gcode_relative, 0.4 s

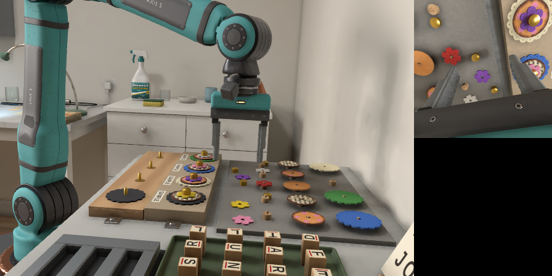R 635 -94 70, -1 -1 -100, -97 -25 1, 75. Camera 847 -838 264, -34 92 -21, 93 36 3

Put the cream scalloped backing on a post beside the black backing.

G91 G1 X62.2 Y73.8 Z0.1
